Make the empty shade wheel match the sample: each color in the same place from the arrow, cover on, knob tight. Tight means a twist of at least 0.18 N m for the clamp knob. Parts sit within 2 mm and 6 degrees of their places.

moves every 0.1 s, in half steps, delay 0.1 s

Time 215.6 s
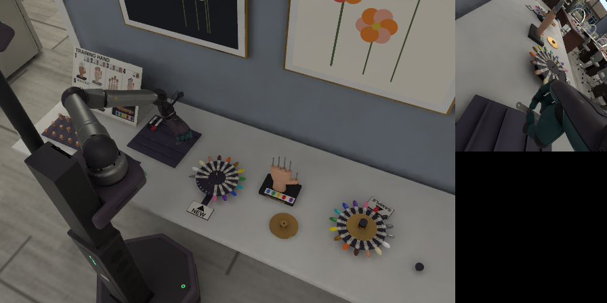C551 R435856558499600500573501432001t518534606i519556608m506545563r490543556l478542551e339771541

R562494336496544502500e563494532
R562500336498542504500e573504533
R560506336498542504500e589508535
R557512346498540502500e595516531
R551520361498536502500e599518528
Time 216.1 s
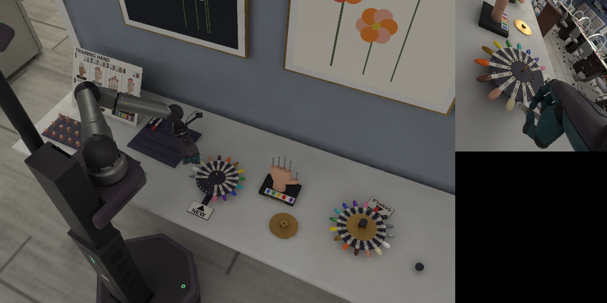C551 R448855524496600499549501413001t518534606i519556608m506545563r490543556l478542551e352770548

R536530398498528500500e580524518
R522536434e555526509
R512528469500508500500e530524502
Re512516499
hold
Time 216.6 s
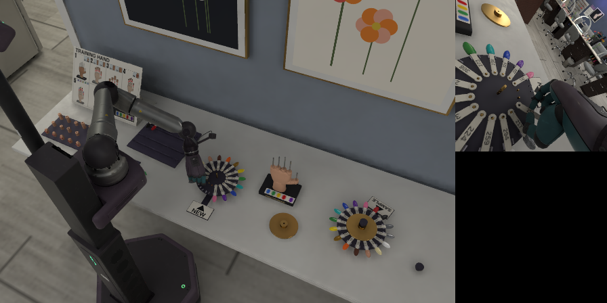C551 R455861504496600499532500405001t518534606i519556608m506545563r490543556l478542551e367775551

hold
R500500498
hold
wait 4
R498502498501500494500
R498504498503502488500
